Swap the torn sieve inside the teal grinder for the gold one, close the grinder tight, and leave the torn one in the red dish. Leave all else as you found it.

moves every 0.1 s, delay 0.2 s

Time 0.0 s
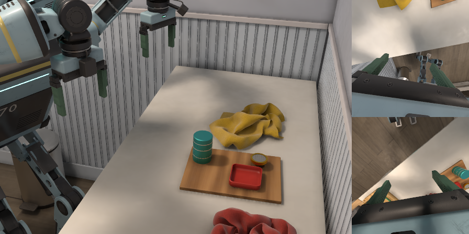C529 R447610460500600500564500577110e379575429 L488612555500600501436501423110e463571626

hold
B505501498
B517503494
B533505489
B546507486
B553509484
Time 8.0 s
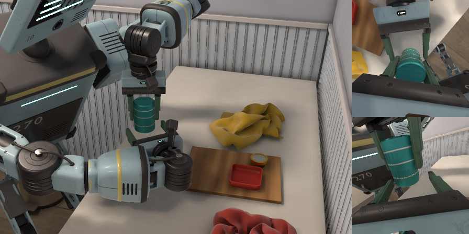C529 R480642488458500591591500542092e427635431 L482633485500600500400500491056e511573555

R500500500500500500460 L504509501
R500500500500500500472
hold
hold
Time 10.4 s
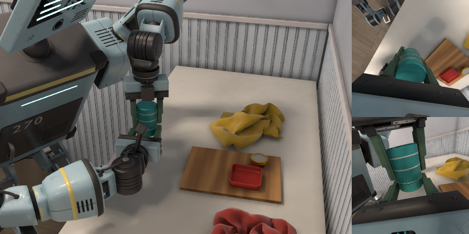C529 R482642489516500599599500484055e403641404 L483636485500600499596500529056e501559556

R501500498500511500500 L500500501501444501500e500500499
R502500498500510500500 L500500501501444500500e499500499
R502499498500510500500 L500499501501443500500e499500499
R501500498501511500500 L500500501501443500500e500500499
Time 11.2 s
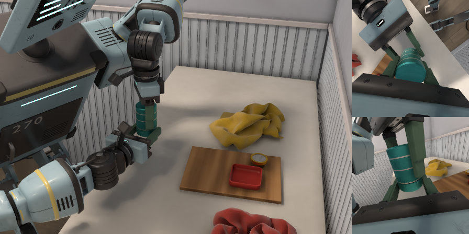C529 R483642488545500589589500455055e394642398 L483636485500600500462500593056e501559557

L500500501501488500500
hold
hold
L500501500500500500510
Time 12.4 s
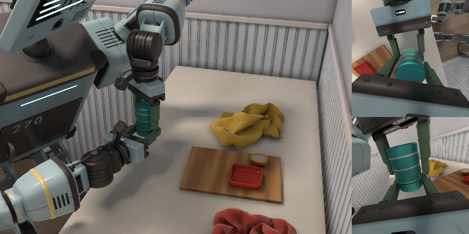C529 R483642488550500587587500450055e392642397 L483636485500600500439500580069e504563556

R498499501500490500500 L499500500499556500500e510516498
R498500500500490500500 L499500500499556500500
R499500500500490500500 L500500500499556500500e509515498
R499499501500490500500 L500500500499557500500
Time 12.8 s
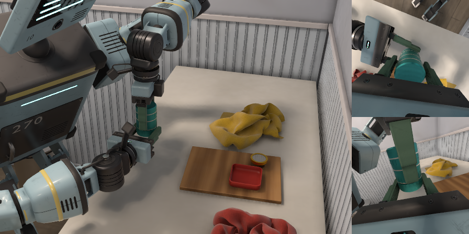C529 R483642488534500594594500466055e396642399 L483636485500600500526500596069e511572556

R499499501500490500500 L500500500499557500500e507514497
R499500500500490500500 L500500500499556500500
R499500500500490500500 L500500500499556500500e506513497
R499499501500490500500 L499500500499556500500
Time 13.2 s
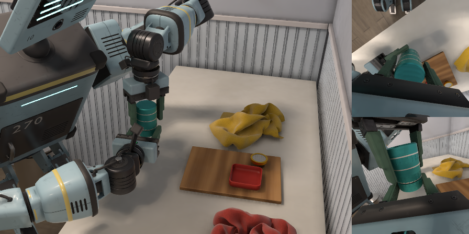C529 R482642488520500598598499480055e400641402 L483636485500600500589500545069e515578555

R499500501500490501500 L500500501499555499500
R499500501500490501500 L500500500499554499500
R499500500500490500500 L500500500500555500500
R498499500500490500500 L500500500500556500500e505512496
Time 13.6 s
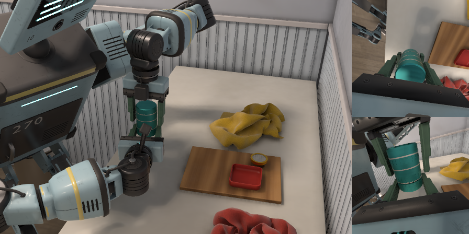C529 R482642489505500600600500495055e406641406 L483636485500600499594499466069e517583554

R498500500500490500500 L500500500499556500500
R499500501500490500500 L500501500499556500500e505512498
R499500500500490500500 L499500500499556500500
R499500500500490500500 L499500500500556500500e504511496
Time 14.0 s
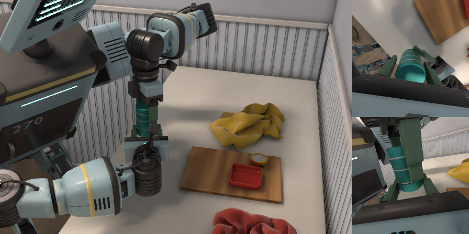C529 R481642488490500600600500510055e412639411 L483636485500600499539499408069e519587553

R498500500500490500500 L500500500500556500500
R498499500500490500500 L500500500499556500500e503511496
R499499500500490500500 L500500500499556500500
R499499501500490500500 L500501500499556500500e503512496
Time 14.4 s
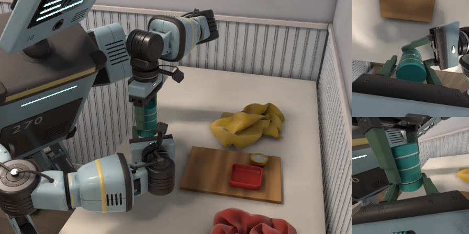C529 R481642488475500597597500525055e418638418 L483636485500600500458500409069e520591551

R499500501500490501500 L500500500499556500500
R499500500500491501500 L500500500499554500476e502511495
R499499500500494500500 L500500500500536500500
R499499500 L500500500500514500500
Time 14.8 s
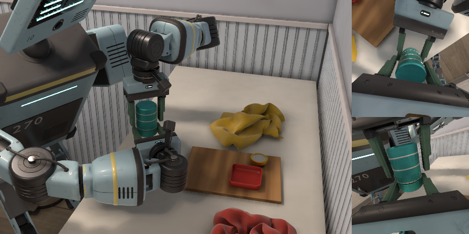C529 R480642488461500592592500539055e424636426 L483636485500600500405500469069e521596550

hold
L500500500500497500500
R500500500500503499500 L500500500500479500500e497487505
R501500501500508499500 L500500500501457500500
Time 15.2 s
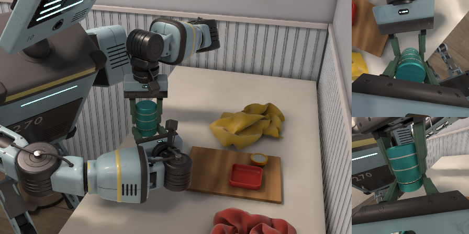C529 R480642488458500591591500542055e427635430 L483636485500600500400500491056e522598549

R501499500500510500500 L500500500501446500500
R501499500501510500500 L500500500501444500500e497489504
R501500500501510500500 L501500500501444500500
R501500500500510500500e485502480 L501500500501444499500e496490502
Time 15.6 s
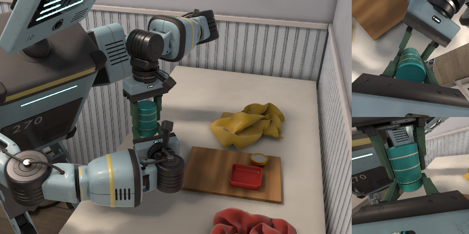C529 R480642488468501595595500532055e423636424 L483636485499600500424499435056e520592552

R501500500500510500500 L500500500501444499500
R501499500500510500500 L500499501501444499500e496489503
R501499499500510500500 L501499501502444499500
R501500499500510500500 L501500500502445500500e497492501
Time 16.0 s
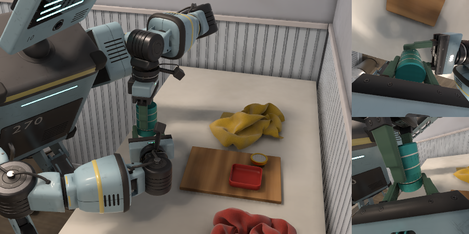C529 R481642489483500598598500517055e417638416 L483636485499600499497499400056e519587553

R501500498500510500500 L501500501502445500500e498495501
R501500498500510500500 L501500501501445499500
R501500499500510500500 L500500501502444499500e495488502
R501500498500510500500 L500500501502444500500
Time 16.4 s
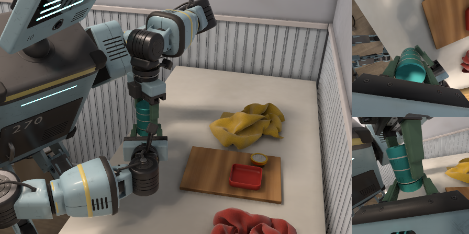C529 R482642489497500600600500503055e411639410 L483636485500600499571500429056e517584554

R501500498500510499500 L500500501502444500500e494488502
R501500498500510499500 L500499501502444500500
R501500498500510499500 L500499501501443500500e493487502
R502499497500511499500 L500499501501443501500
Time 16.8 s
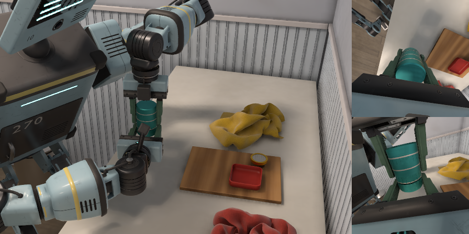C529 R482642489512500599599500488055e405641405 L483636485500600499600500504056e515579555

R502500498500511499500 L500500501501444501500e492487502
R501500498500510499500 L499500501502444501500
R501500498500510499500 L499500501501444501500e490486501
R502499498500511499500 L499499501501444501500
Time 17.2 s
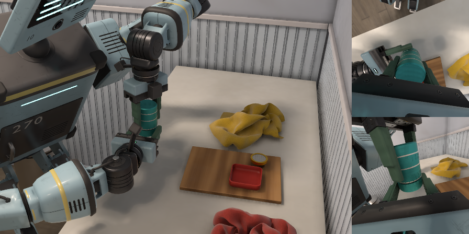C529 R483642489527500596596501473055e399642402 L483636485501600499564500577056e512573556

R502500498500511499500 L500499501501444501500e489485501
R502500498500510499500 L500499500501443501500
R502500498500510499500 L500500500501443501500e487484500
R501500498500510499500 L499499500501445500500
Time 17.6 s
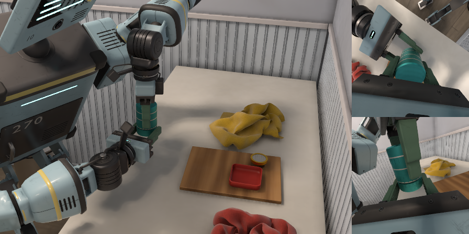C529 R483642489541500591591500459055e395642399 L483635485500600499486501599056e507566557

R501500499500507499500 L499499500501463500500
R500500499500503500500 L500500500500485500500e497498500
L500500500
hold
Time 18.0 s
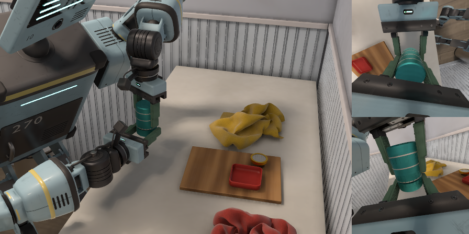C529 R483642488551499586586500449055e392643397 L483635485501600500430501571056e501559556

L500499501500500500510
L500499500500500500508
hold
L500500500
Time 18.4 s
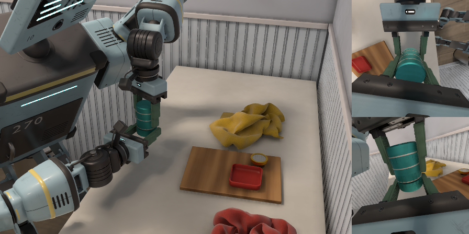C529 R483642488551500586586500449055e392642397 L483635485500600499429501570056e501560557

L500500500500502500505
R499499501500497500500 L499500500500519500500e513515499
R499499501500492500500 L499500500500541500500
R500500501500490500500 L501501500500553500500e518521499
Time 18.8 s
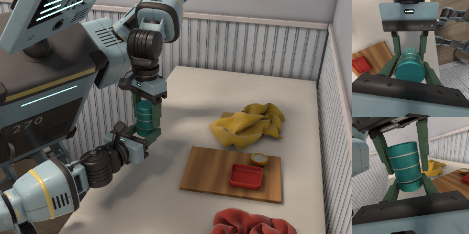C529 R483642488551500586586500449055e392642397 L483635485500600499432501573069e501560557

R499500501500490500500 L501500500500556500500
R498500501500490500500 L500500501499556500500e513518499
R499500501500490500500 L499500500499556500500
R499500501500490500500e511495505 L499501500499556500500
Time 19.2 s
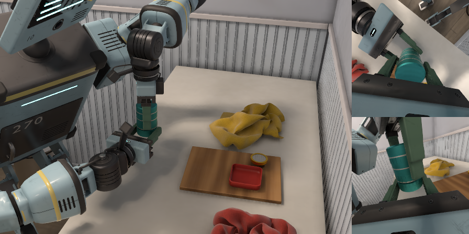C529 R483642488538500592592500462055e394643399 L483635485500600500502500600069e508568556

R499499500500490500500 L500501500499556500500
R499499500500490500500 L500500501500556500500e509515498
R499500501500490500500 L500500500499556500500
R499500501500490500500 L500500500499556500500e508515497
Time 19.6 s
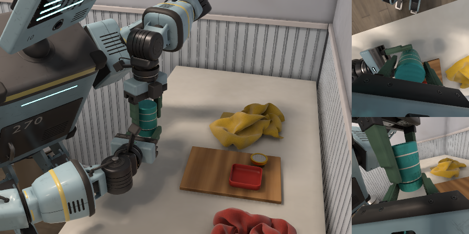C529 R483642488526500597597500474055e399641401 L483636485500600500568500573069e513574556

R499499500500490500500 L500500500499556500500
R498499500500490500500 L500501500499556500500
R498500501500490500500 L500500500499556500500e505511497
R499500501500490500500 L500500500499556500500
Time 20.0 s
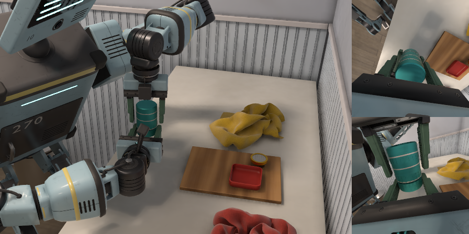C529 R482642488511500599599500489055e404641405 L483635485500600500600500499069e516580555

R499500500500490500500 L500500500499555500500
R499500500500490501500 L499500500499554500500
R499500500500490501500 L499500500499555499500e503510495
R498500501500490500500 L500501500500556499500
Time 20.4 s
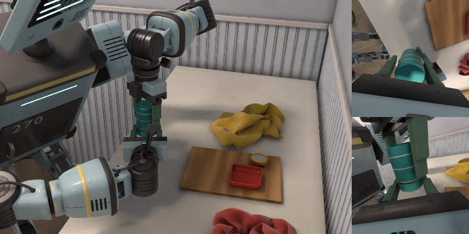C529 R481642489496500600600499504055e410639410 L483636485500600500568500426069e518584554

R498499500500491500500 L500501500500556500500e504511496
R499499500500490500500 L500500500499556500500
R499500500500490500500 L500500500499557500500e504512497
R499500501500490500500 L500500501499557500500
